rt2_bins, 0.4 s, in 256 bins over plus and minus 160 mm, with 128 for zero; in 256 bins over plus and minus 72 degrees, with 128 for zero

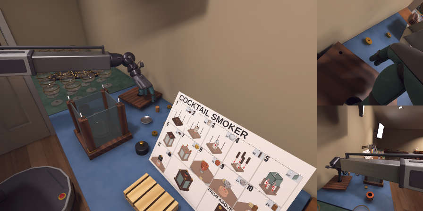R 741 -511 903, 0 -1 -100, -5 -100 1, 93, tips 15 -7 122, 24 101 120, 6 102 123, -9 31 79, -18 32 70. Base. Camera 71 -1134 1457, 64 52 -56, 61 -79 -2

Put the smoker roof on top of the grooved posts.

0 128 128 123 128 128 128 0 128 128 128 128 128 128 128 128 128 128 128 128 128 128 128 128 128 128
